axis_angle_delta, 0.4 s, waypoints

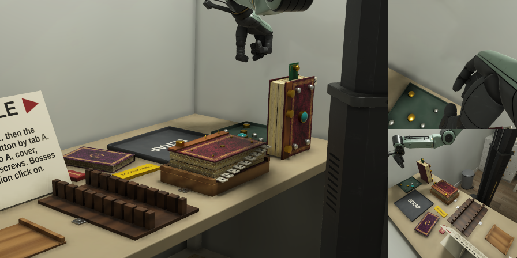R 804 15 232, 0 0 -100, 57 -82 0, 15, tips 22 32 128, 23 81 130, 8 52 89, -14 49 80. Base. Camera -1068 545 535, 95 -18 -26, -18 -98 1

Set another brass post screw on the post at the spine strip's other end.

position: 0.1 0.1 -9.8; rotation: -0.02 -0.91 -0.41 0.1; gripper: 1.6; thumb: 0.0 0.0 0.0; index: 0.0 0.0 -0.1; middle: 0.0 0.0 0.0; ring: 0.0 0.0 0.0
base: 0.0 0.0 0.0
